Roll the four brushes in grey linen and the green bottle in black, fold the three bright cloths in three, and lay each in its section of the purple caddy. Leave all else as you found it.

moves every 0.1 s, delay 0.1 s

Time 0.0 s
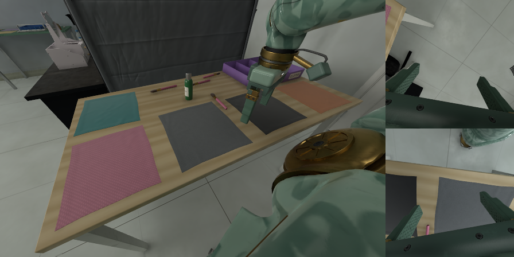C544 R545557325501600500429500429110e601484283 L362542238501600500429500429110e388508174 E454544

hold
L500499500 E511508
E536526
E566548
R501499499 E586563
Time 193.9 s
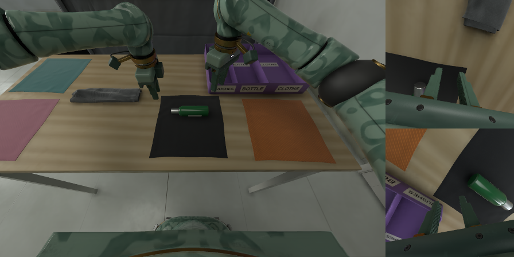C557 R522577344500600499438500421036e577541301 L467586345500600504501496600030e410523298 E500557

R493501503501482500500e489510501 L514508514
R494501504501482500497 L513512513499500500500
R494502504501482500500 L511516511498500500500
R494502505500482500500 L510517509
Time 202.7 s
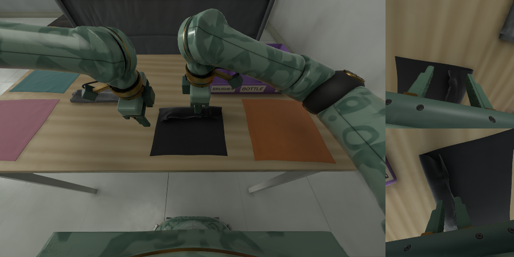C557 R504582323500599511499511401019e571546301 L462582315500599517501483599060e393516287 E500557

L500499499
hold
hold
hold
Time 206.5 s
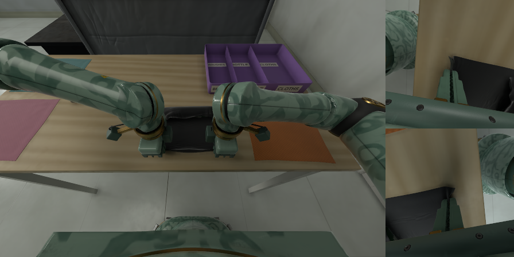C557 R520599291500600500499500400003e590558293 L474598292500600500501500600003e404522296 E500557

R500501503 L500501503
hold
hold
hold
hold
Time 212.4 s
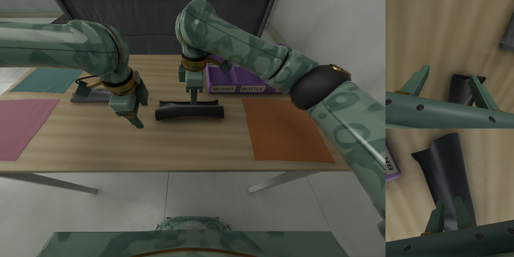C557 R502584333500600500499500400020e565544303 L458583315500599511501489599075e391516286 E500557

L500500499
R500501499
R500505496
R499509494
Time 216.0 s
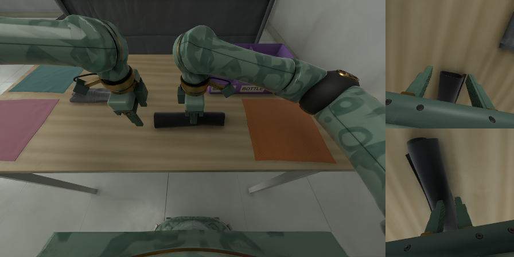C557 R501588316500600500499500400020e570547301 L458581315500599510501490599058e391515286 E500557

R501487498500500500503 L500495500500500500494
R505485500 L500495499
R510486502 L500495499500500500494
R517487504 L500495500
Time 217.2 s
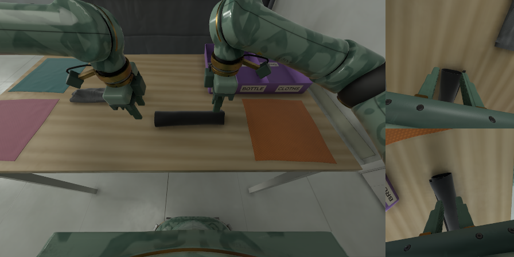C557 R519577319500600500499500400023e585539299 L458576315500599510501490599040e391513285 E500557

hold
hold
R501500499
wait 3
B500497500
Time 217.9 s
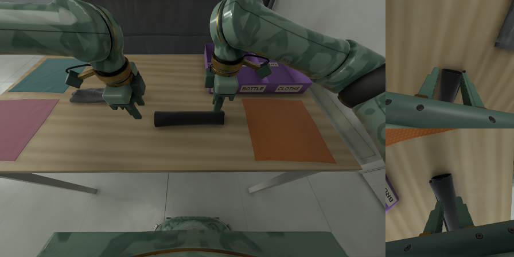C557 R519577319500600500499500400023e586539298 L458576315500600510501490599040e391513285 E500557

B499490499
B499480498
B498469498
B497460497
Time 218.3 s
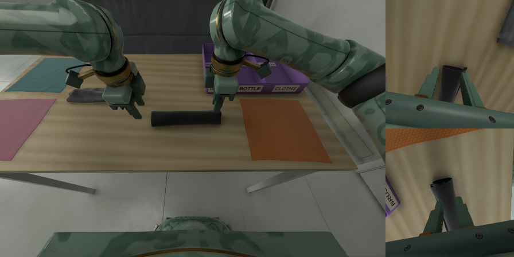C557 R519577319500600500499500400023e588539298 L458577315500599510501490599040e393513285 E500557

B497452497
B497445496
R501500500 B496440496
B496437495
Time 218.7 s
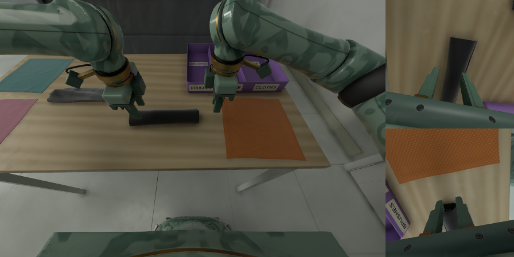C557 R519577319500600500499500400023e589539298 L458577315500600510501490600040e394513285 E500557

B496436495
B496438496
B496441496
B497446496
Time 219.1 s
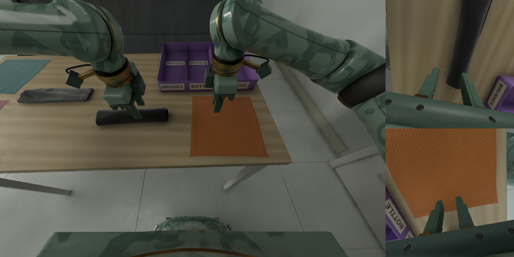C557 R519577319500600500499500400023e585539298 L458576315500600510501490600040e390513285 E500557

B497453496
B497460497
B498470498
B499480499
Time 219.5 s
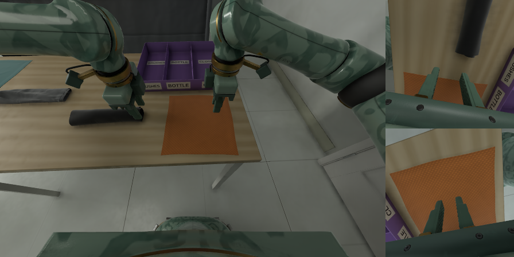C557 R519577319500600500499500400023e586539298 L458576315500600510501490599040e392513285 E500557

hold
hold
hold
hold
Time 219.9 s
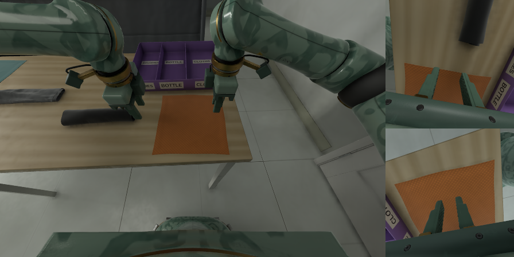C557 R519577319500600500499500400023e586539298 L458577315500600510501490599040e391513285 E500557

hold
R503503484 L510503489498500500496
R505506469 L520506478496500500492
R507508465 L524509474496500500500
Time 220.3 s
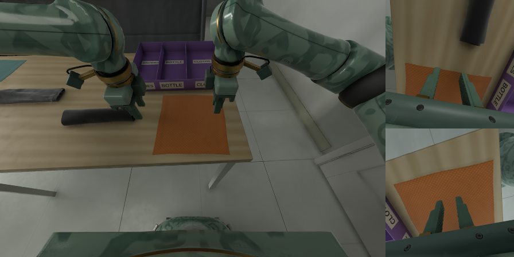C557 R519578316500600500499500400023e587539298 L460577313500600509501491600036e392512285 E500557

R506510468 L522511475496500500496
R504513470e509510495 L518513477496500500500
R504514473e506512496 L516514477496500499500
R503516475 L514516478497500499500
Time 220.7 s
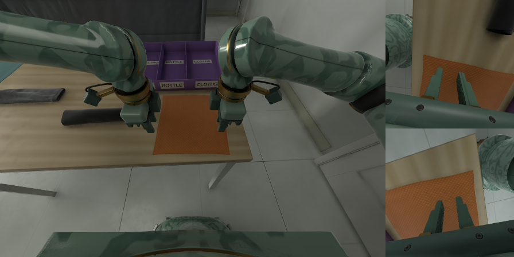C557 R522583301500600500499500400023e592543295 L470583301499600502501498600028e400513292 E500557

R502519478500500500500 L511518479499500500497
R502522480 L508521481
R501522483 L507522482
R500513490 L504514489
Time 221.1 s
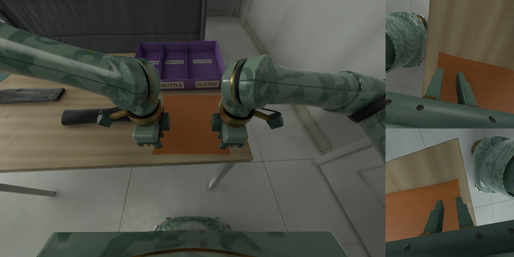C557 R523591293500600500499500400023e593547294 L474590293499600501501499600025e404516294 E500557

R500504496
L500499499
hold
L500500500
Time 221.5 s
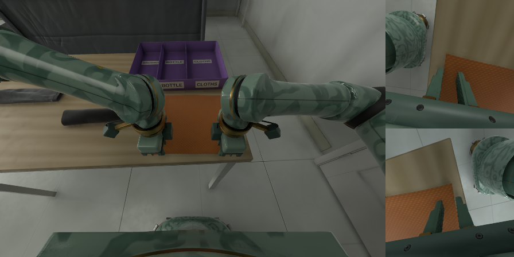C557 R523594290500600500499500400023e594550293 L475594291500600500501500600025e406518296 E500557

R500502500 L500503500
R500505500 L500505499
R500507500 L500506499
R500507500 L500506499
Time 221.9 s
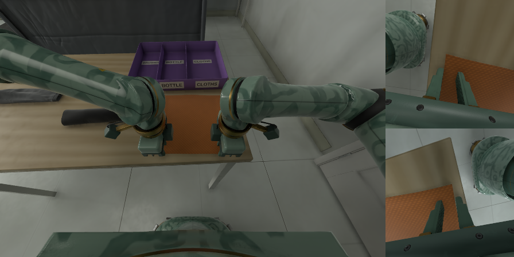C557 R523596290500600500499500400023e594552293 L475596291500600500501500600025e406519296 E500557

R500506499 L500506500
R500505499500500500497 L500506500500500500497
R500503500 L500504500
R500501501500500500497 L500502500500500500493
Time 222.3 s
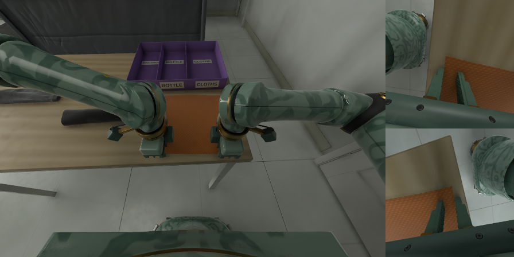C557 R523599290500600500499500400020e594553292 L475598291500600500501500600022e406521297 E500557

R500501502 L500502502
R500501502500500500497 L500502503500500500497
R500501502
R500501502500500500496 L499502502500500500497
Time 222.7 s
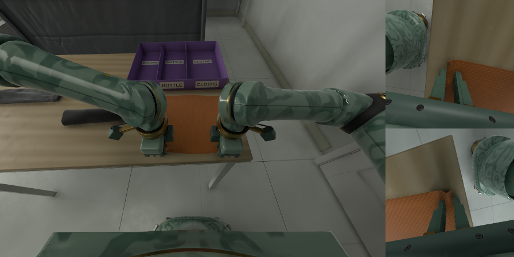C557 R523599291500600500499500400015e594553292 L475598292500600500501500600015e406521297 E500557

R500501503 L499502502
R500501503500501500494e500505498 L500502503500500500494
R500501503500501500494 L500502504500500500494
R501501504500500500500 L499502504500500500495
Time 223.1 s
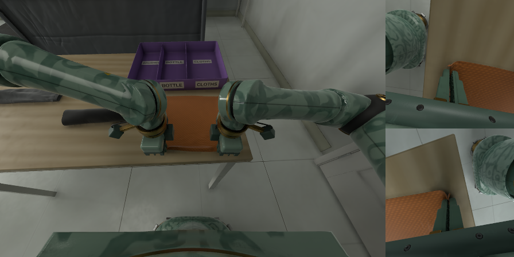C557 R523599292500600500498500400002e594555292 L475598293500600500501500600004e406521297 E500557

hold
R500501501
hold
hold
R500493502 L500494502
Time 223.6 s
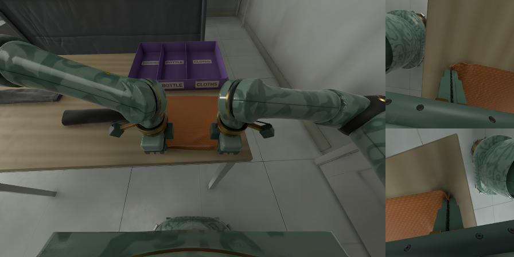C557 R523599293500600500499500400002e594555292 L475598293500600500501500600001e406521297 E500557

R500485504498500500500 L500486505499500500500
R500479509496500500500 L500479509496500500500
R500477513494500500500 L499476514494500500500
R500478518492499500500 L500478519492500500500
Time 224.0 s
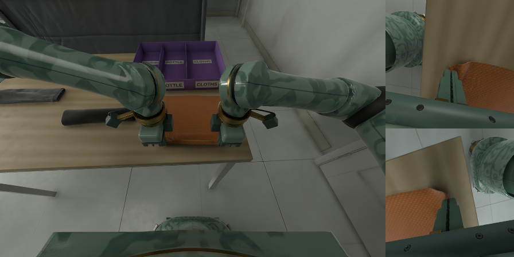C557 R523591297500600494499494400002e593548294 L475590297500600495501505600001e405517295 E500557

R500481522491499500500 L500481522491500500500
R500486524490500500500 L500487524490500500500
R500491526490500500500e490496505 L500492526489500500500
R500499526489500500500e486501506 L500499526489500501500
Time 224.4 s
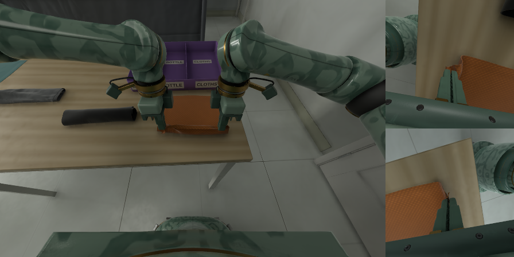C557 R523585307499598479499479402002e590543296 L475584308500598479501521598001e408516296 E500557

R500505526489500500500e485503506 L499505526490500501500
R500511525490500500500 L499510525490500500500
R500515522492500500500 L500515523491500500500
R500518519494500500500 L500518519494500500500
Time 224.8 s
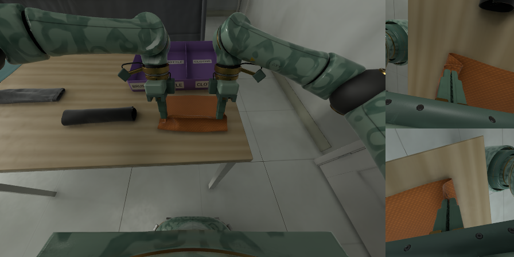C557 R523587317499594465499465406002e585544298 L475587318500594466501534594001e413520299 E500557

R500519515496500500500 L500518515497500500500
R500516510 L499515510
R501513506 L500512506500500501500
R500507502 L500507502
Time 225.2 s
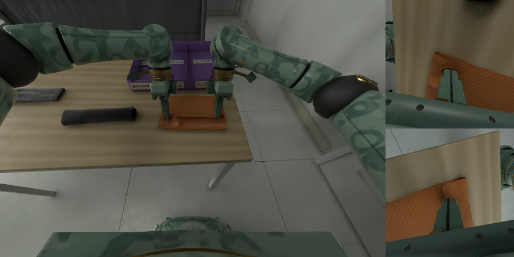C557 R523595323499592460499460408002e579548299 L475594324500592461501539592001e419527302 E500557

R500502500
hold
hold
R500500500504500500506 L500499500504500500510
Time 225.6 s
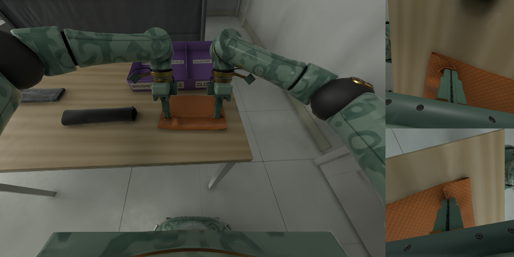C557 R523596324499592461499461408002e579549299 L475595324499592461501539592001e420528302 E500557

R500500500508500500512 L500499500508500500513
R500499499510500500500 L500499500510500500500
R501499499510500500500 L500499499510500500500
R502499500510501500500 L499500500510500500500
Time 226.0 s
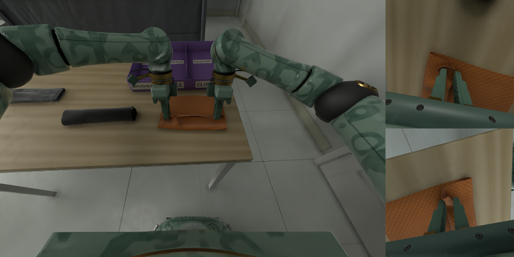C557 R523596324499596473499473404014e582551298 L475595324499596474501526596014e416526301 E500557

R502500500510501500500 L498500500510500499500
R502501500510500500500 L498500500510500500500
R502500501510500500500e507508495 L498500501510500500500
R504500506512500499500 L497500505512500500500
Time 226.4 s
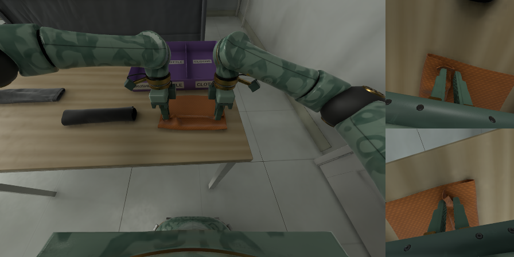C557 R524596324499599488499488401014e586553296 L474596325500599489501511599014e411525299 E500557

R504501510512500499504 L496500510512500500504
R503500513508500500500 L497500513508500500500
R501500515502500500503 L499500515503500500504
R499499517 L501499517500500500500
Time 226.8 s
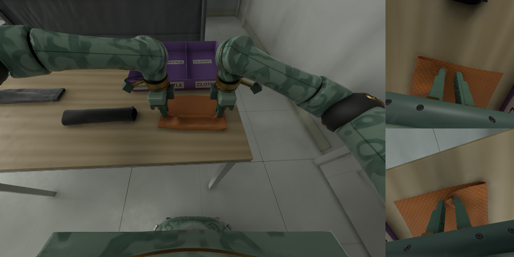C557 R525597330500600500499500400021e587555295 L473596330500600500501500600022e410525299 E500557

R498497519500500500503 L502497519500500500503
R497493525 L503492526500500500500
R496490532 L504490532
R496494530 L503494529
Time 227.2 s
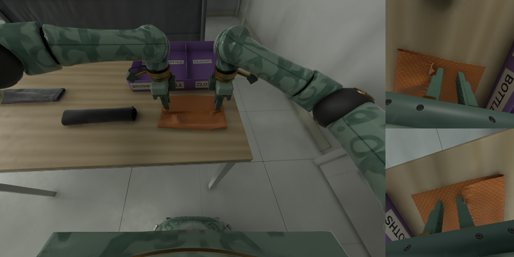C557 R524594341500600499499499400024e580553298 L474593342500600500501500600025e416526301 E500557

R498499522e483502504 L502499523
R499501519 L501501519
R499502517 L501501517
R499501510 L501501510
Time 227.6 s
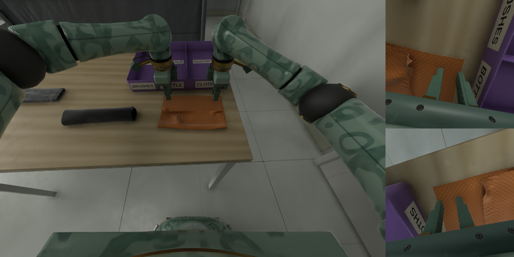C557 R524594349500600499499499400024e574553299 L475593350500600500501500600025e421528302 E500557

L500500503
hold
hold
R500503500 L500502500
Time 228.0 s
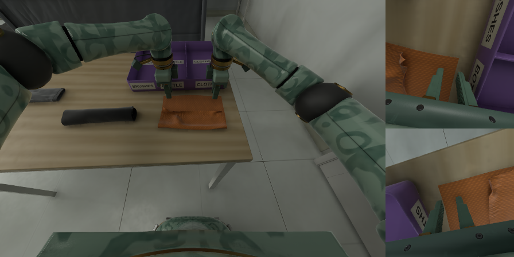C557 R523594351500600500499500400024e572553300 L475594352500600500501500600025e423529303 E500557

R500505501 L500505501
R500506501 L500507501
R500506501 L500506500
R500506501 L501506500
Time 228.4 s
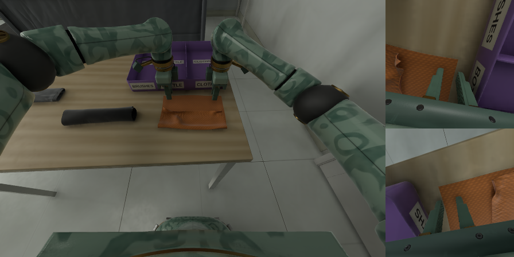C557 R523597352500600500499500400024e572554299 L475596352500600500501500600025e424530303 E500557

R500505501500500501497 L500506500500500500497
R500503500
R500502498500500500496 L500501499500500500496
L500501498
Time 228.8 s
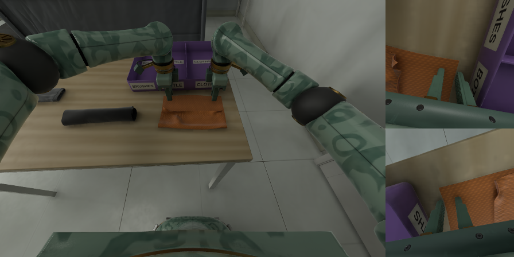C557 R523598352499600500499500400017e571555299 L475598352500600500501500600019e424531303 E500557

R500502498500500500497 L500501498500500500496
R500502497 L500501498
R501502497500500500497 L499501498500500500497
L499501497
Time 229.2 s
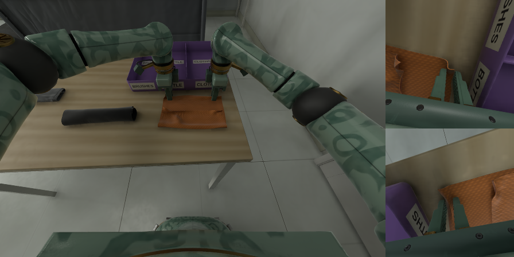C557 R523598351499600500499500400011e572555299 L475598352500600500501500600012e423531303 E500557

R500502498500500499494 L500501497500500500494
R500502496500500499494 L500501497500500500494
R501502495500500500500 L499501496500500500495
hold
